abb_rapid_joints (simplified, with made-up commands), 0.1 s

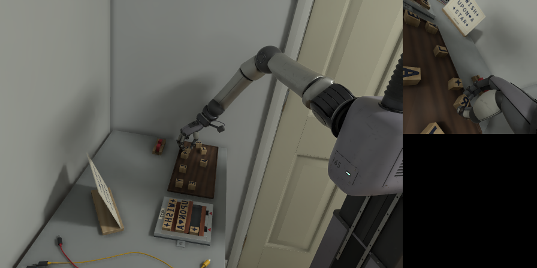R joints 135 69 -31 77 -122 32 51, 352 -546 827, 6 1 -100, 100 7 6, 21, tips 13 21 104, 20 55 106, 5 55 105, -8 34 54. Torso joints 822. Base. Camera 681 500 1495, -30 -82 -48, -95 27 14
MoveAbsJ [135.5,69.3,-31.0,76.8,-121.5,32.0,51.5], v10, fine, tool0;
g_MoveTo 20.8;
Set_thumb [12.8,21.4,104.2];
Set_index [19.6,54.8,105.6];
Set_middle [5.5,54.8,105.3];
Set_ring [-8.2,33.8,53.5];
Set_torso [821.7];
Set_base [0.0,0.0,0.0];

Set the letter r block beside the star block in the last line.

MoveAbsJ [138.5,67.1,-34.7,78.6,-120.0,32.6,51.4], v150, fine, tool0;
g_MoveTo 6.1;
Set_thumb [13.5,29.6,102.6];
Set_index [19.0,51.0,104.7];
Set_middle [5.4,51.7,104.0];
Set_ring [-8.2,33.7,51.8];
